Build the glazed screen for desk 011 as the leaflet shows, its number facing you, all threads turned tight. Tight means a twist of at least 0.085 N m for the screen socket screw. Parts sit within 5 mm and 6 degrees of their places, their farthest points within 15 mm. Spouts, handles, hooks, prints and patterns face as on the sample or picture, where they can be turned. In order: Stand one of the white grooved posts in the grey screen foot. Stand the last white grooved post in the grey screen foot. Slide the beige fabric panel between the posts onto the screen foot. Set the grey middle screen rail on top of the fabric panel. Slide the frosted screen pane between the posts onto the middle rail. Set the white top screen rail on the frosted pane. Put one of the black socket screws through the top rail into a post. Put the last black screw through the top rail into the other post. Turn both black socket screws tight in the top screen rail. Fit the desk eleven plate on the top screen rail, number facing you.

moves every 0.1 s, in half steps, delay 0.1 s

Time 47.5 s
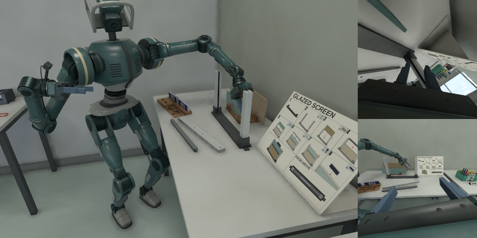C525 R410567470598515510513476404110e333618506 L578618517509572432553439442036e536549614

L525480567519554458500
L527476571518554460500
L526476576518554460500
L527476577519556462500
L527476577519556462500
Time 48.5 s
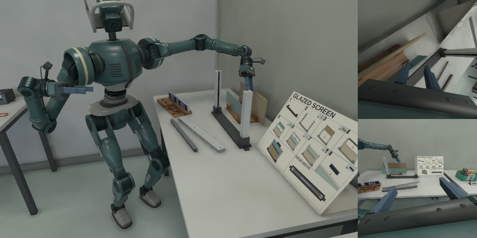C525 R410568470598515510513476404110e333618506 L593606557505588452435467432036e532549631

L531488576518560471500
L530494574517558474500
L528498569514554477500
L521510552512542482500
L514518533508528488500
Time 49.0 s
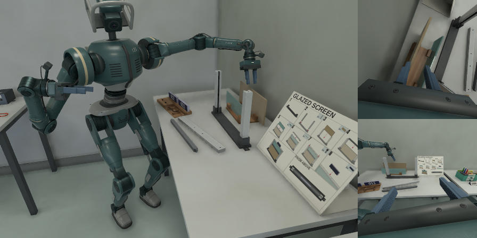C525 R410568470598515510513476404110e333618506 L601603578504593463403494475036e532549633

L509514516504514494500
hold
hold
hold
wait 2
L499526498501502502500
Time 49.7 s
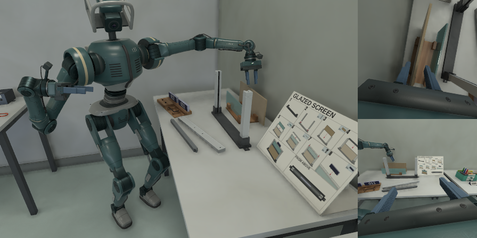C525 R410568470598515510513476404110e333618506 L603605582505594466401500487036e532549632

L498552496
L500560494
L500552494
L500544496
L500536496
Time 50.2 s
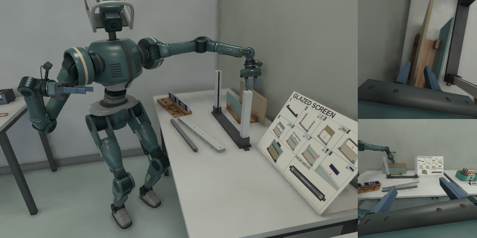C525 R410568470598515510513476404110e333618506 L603615581504594466401500488036e533553630

L501522497
hold
hold
L500500500500500500464
L500500500
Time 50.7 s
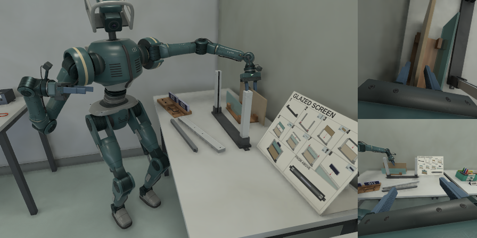C525 R410568470598515510513476404110e333618506 L603622581504594466401500488036e533554629

hold
hold
hold
hold
hold
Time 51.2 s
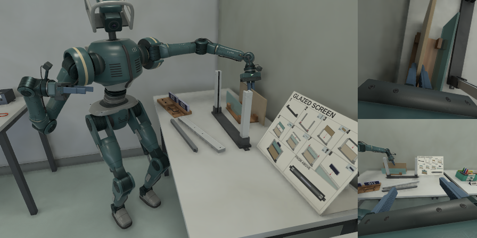C525 R410568470598515510513476404110e333618506 L603622581504594466401500488008e533554629

hold
L500478500
L500456500
L500444500
L497442499e496476506
L489432489
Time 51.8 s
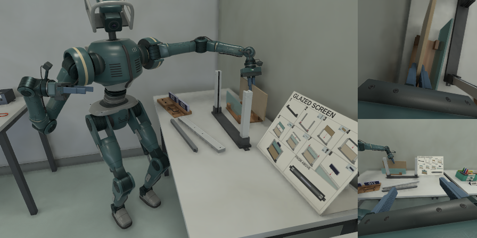C525 R410568470598515510513476404110e333618506 L603613581504594466401500488008e533552630

L478420477
L464418465
L455420453
L451424449
L448426448
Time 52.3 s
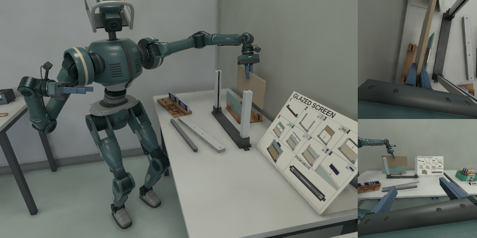C525 R410568470598515510513476404110e333618506 L594592572504594467401500488008e531546633

L449424449
L452422451e497468488
L454420452e499462481
L456418451
L456418451
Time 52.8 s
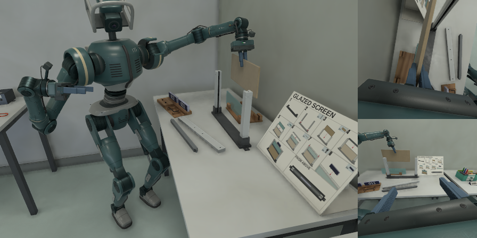C525 R410568470598515510513476404110e333618506 L581571558504594467401500488008e530538632

L454420452500498500500
L452422451
L451428449499496498500
L451436449497494499500
L452448451498494501500e490462470
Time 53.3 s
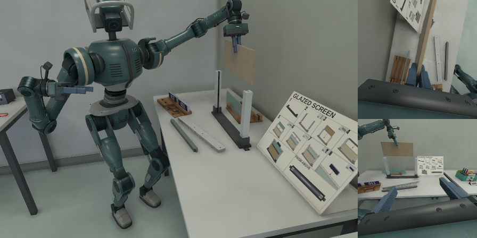C525 R410568470598515510513476404110e333618506 L569551545506594467401501485008e530528623

L463472461
L476494473500498500500
L488504487
hold
hold
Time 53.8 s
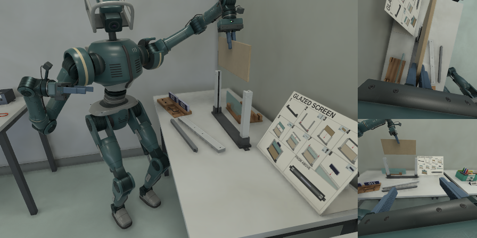C525 R410568470598515510513476404110e333618506 L562546537506594467402501482008e528523618

L501510502
L503520503499500503500
L504524505
L503522503
L501518502
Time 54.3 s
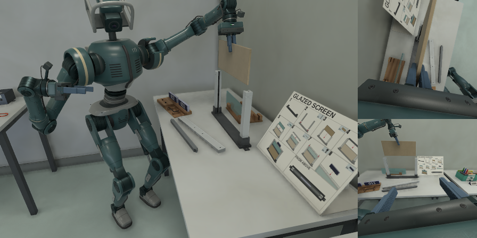C525 R410568470598515510513476404110e333618506 L562550538505594466402499482008e529525620

L501516502
L500516500
L500514500
L500508500
hold
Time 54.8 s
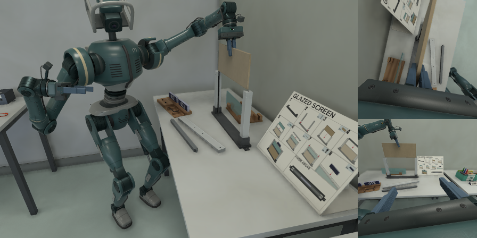C525 R410568470598515510513476404110e333618506 L562555538505594466402499482008e530527621

hold
hold
L498504501
L498508501
L500510500
L500510500
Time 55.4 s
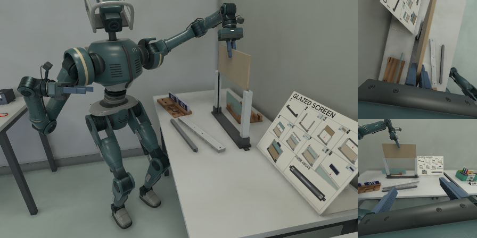C525 R410568470598515510513476404110e333618506 L562556538505594466402499482008e530528621

hold
L498502501
hold
hold
L500526500
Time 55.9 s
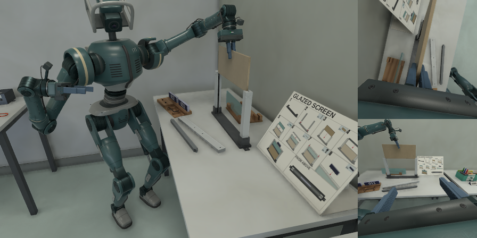C525 R410568470598515510513476404110e333618506 L562558538505594466402499482008e530529622

L500554500
L503568501
L500568500e505518511
L500570500
L500570500
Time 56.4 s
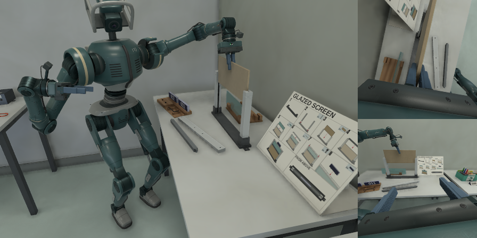C525 R410568470598515510513476404110e333618506 L562571538505594466402499482008e531533625

L500570500
L500568500
L500568500
L500570500
L500570500
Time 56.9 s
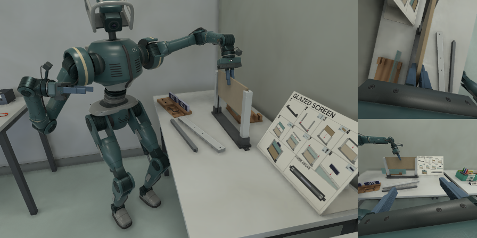C525 R410568470598515510513476404110e333618506 L562593538505594466402499482008e532540627

L498570501e503510497
L500568500e504512494
L500568500e505516491
L500564500
L499556498
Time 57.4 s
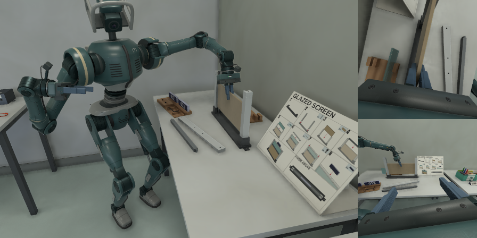C525 R410568470598515510513476404110e333618506 L562612538505594466402499483008e533544626

L499544498
L500532500
L500516500500500500500
hold
L500504500
hold
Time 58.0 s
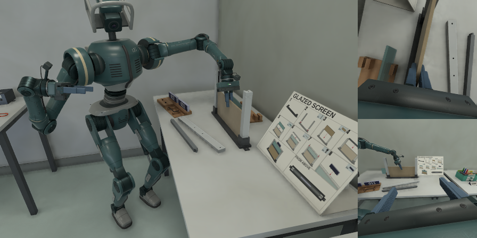C525 R410568470598515510513476404110e333618506 L562621538505594466402499482008e534547624

L500504500500500500516
L500502500
L498500501
hold
L501494502
L501476502
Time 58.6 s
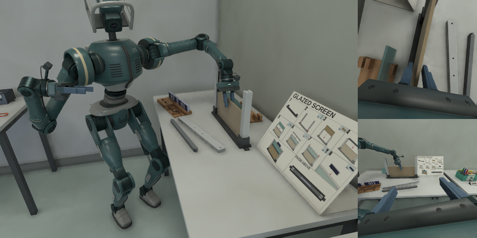C525 R410568470598515510513476404110e333618506 L562621538505594466402499483024e534547624

L500454500
L498444501
L493444499500500500524
L463452494500498500500
L430466487499496498500
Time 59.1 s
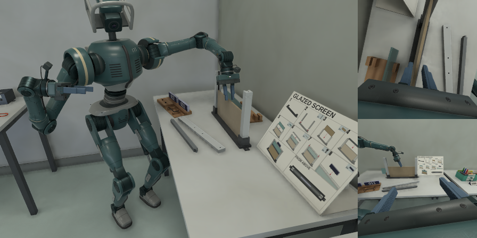C525 R410568470598515510513476404110e333618506 L561610538506594466402500482027e533545626

L409494483498496496500e496486506
L399520481498496496500e500486494
L399538481
L402550482497498499500
L405558485498498501500
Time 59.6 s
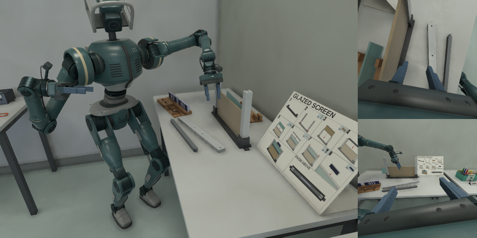C525 R410568470598515510513476404110e333618506 L538610533510593465402502479048e533542626

L407562484501496502500e515518453
L406556480502492504500e516524438
L404550476502490504500e513520419
L408544475502488504500e508514408
L415540476502486504500
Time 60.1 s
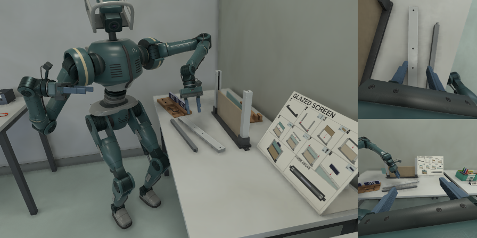C525 R410568470598515510513476404110e333618506 L512625528511593466403502474048e536546610

L437538483502488504500
L461536490501492502500
L483522496
hold
hold
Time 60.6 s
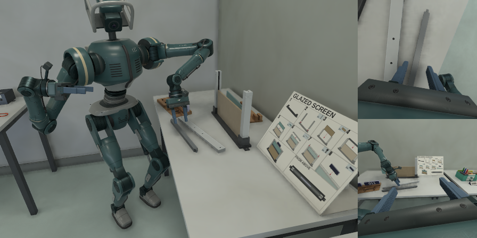C525 R410568470598515510513476404110e333618506 L497634524512594468406501466048e536552593

hold
hold
L502500499
hold
L502500499
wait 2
L503526497
L506550493
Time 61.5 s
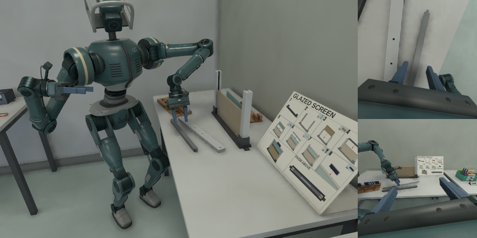C525 R410568470598515510513476404110e333618506 L498634524512594468406500466048e536552594

L504556494e499530481
L504550494502502499500e497524482
L502544495e495526483
L500538496500500500500e497522488
L501522497
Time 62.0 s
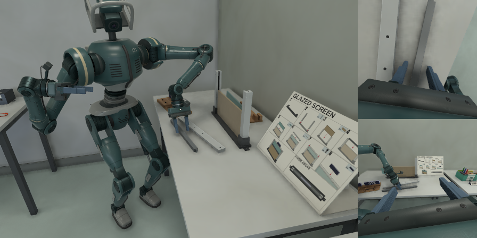C525 R410568470598515510513476404110e333618506 L499647522512594469406501467048e536559589

hold
hold
L500498500500500500460
L500500500500500500460
L500500500500500500460
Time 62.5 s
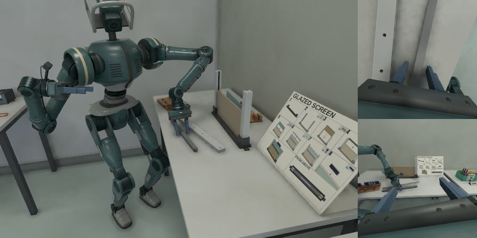C525 R410568470598515510513476404110e333618506 L499650522512594468406501467042e536561588

L500500500500500500463
hold
hold
hold
hold
L500476500
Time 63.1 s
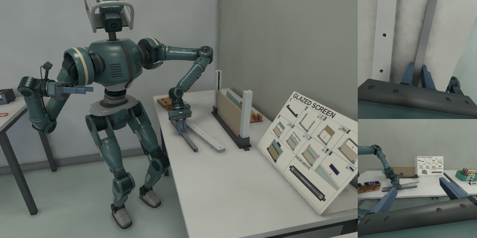C525 R410568470598515510513476404110e333618506 L499650522512594468406501467020e536561588

L503450501
L514422503
L529406508500502500500e503438544
L549402510500504500500e502434564
L564408513497506499500e499446576
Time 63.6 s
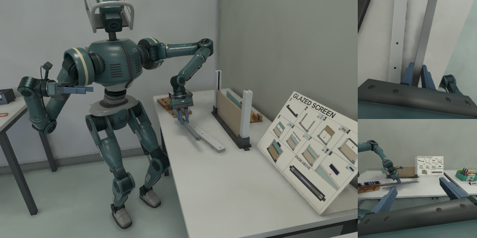C525 R410568470598515510513476404110e333618506 L504632523512594469405501468020e537551595

L571412514497506499500
L571414514500506500500
L569414515500508500500
L569414515497508499500
L570414517497508499500
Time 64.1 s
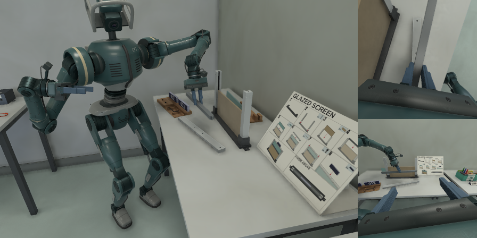C525 R410568470598515510513476404110e333618506 L522609527509594467403500474020e535541615

L570416517499508498500
L574418517499508498500
L576420517e489484522
L578422518500504500500
L580426517
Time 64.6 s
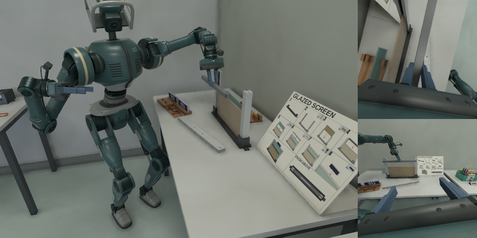C525 R410568470598515510513476404110e333618506 L542587532507594466402500480020e532539625

L580434517499502498500
L576448517501502497500
L559474513
L540500508
L521508504
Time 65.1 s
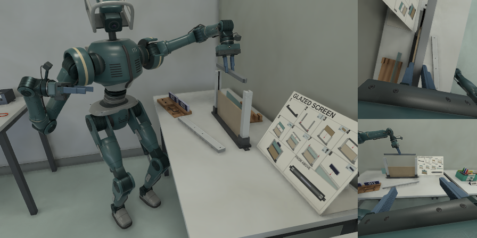C525 R410568470598515510513476404110e333618506 L561574536506594466402500483020e532536624

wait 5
L498498501
hold
L498498501
hold
hold
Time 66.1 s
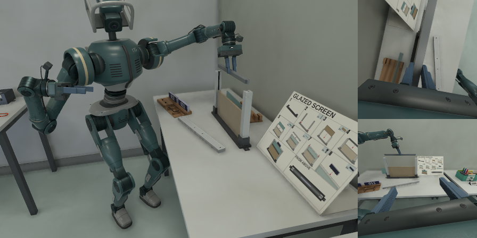C525 R410568470598515510513476404110e333618506 L562575537506594466402500482020e532537624

L500508500
L500518500502500499500
L498520501
L498516501
L501514502
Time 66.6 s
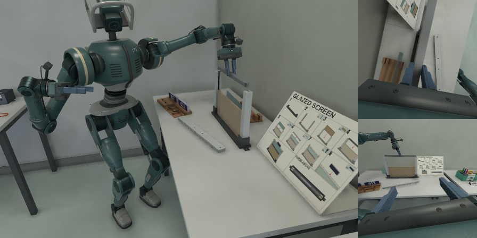C525 R410568470598515510513476404110e333618506 L562578537507594467402501482020e532538624

L500514500
L500508500
hold
hold
hold
L499502498
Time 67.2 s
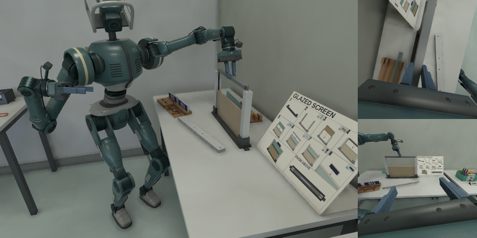C525 R410568470598515510513476404110e333618506 L562582537507594467402501482020e533539625

L499508498500502500500
L498512501
L498510501
hold
hold
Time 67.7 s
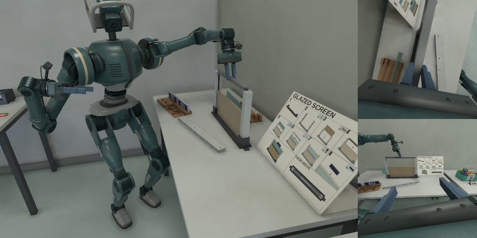C525 R410568470598515510513476404110e333618506 L562584537507594467401501483020e533540625

L500500500
hold
L500504500
L498528501e501504502
L498556501e502510504
L501572502e503514501
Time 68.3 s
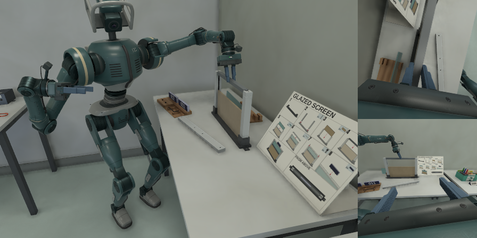C525 R410568470598515510513476404110e333618506 L562586536507594467401501483020e533540625

L501576502e504522500
L501574502e504522500
L501566502
L499552503
L501538502
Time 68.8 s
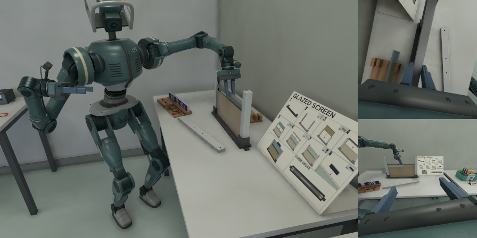C525 R410568470598515510513476404110e333618506 L562606537506594467401501483020e534545625

L500520500
L500506500
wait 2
L500504504
L499504509
hold
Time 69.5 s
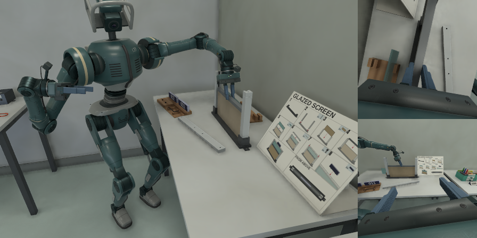C525 R410568470598515510513476404110e333618506 L562610537506594467401501483020e534546625

L499504507
hold
hold
L499502503500500500516
L498502501
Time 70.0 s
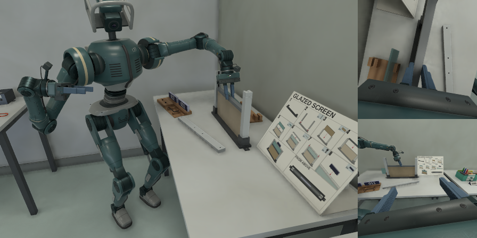C525 R410568470598515510513476404110e333618506 L562610537507594467401501483020e534546626

L499500498
L499494498
L500476500
L503458503
L516454517498500501500
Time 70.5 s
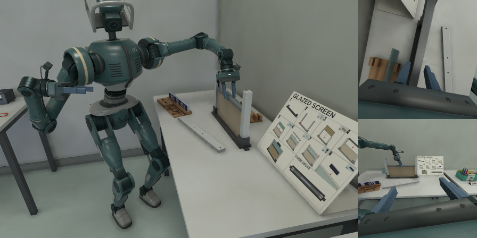C525 R410568470598515510513476404110e333618506 L562607538507594467401501483036e534546626

L531462535499502503500
L550486555499504503500
L560508568496504502500
L557530576
L549542577500504500500
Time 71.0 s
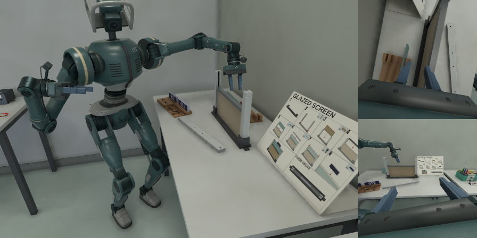C525 R410568470598515510513476404110e333618506 L571602548504594465401499485036e532548633

L533546582
L520544587
L511542586501500497500
L507540577
L504540552502500499500
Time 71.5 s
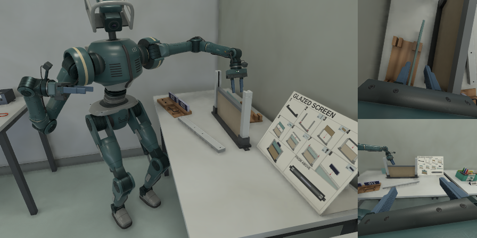C525 R410568470598515510513476404110e333618506 L580614573504594465401500487036e526554645

L504536531
L503522512
hold
hold
hold
hold
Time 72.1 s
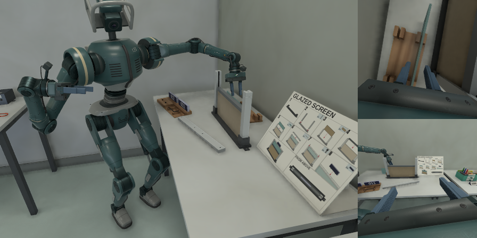C525 R410568470598515510513476404110e333618506 L580620579504594466401500487036e524556648

L500526496
L501550491500502500500
L501558491
L501550491
Re499500498 L500544494e512496482
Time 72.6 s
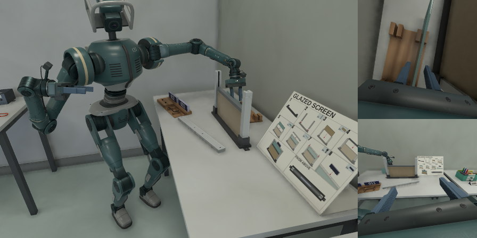C525 R410568470598515510513476404110e333618506 L581630577504594466401500488036e526557646

L500536496e510496483
L503518497500500500500
L500508500
hold
L500500500500500500464
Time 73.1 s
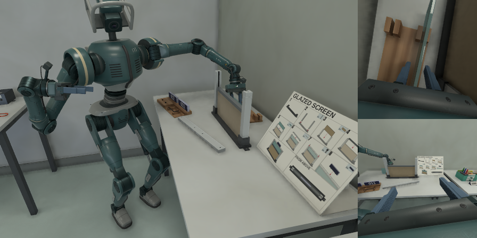C525 R410568470598515510513476404110e333618506 L581636577503594466401499488036e528556642

hold
hold
hold
hold
hold
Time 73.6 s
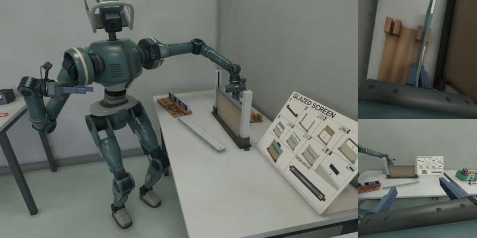C525 R410568470598515510513476404110e333618506 L581636577503594466401499488007e528556642

hold
hold
L498478501
L498454501
L501442497
L501440497
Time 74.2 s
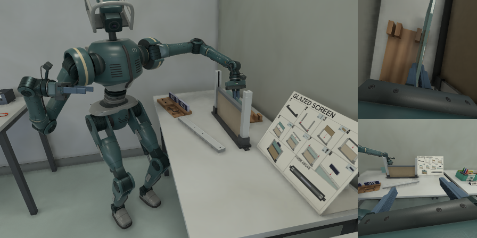C525 R410568470598515510513476404110e333618506 L580632577503594466401499488007e527556644

L497430486
L496416474
L492410460
L491408452
L489410446
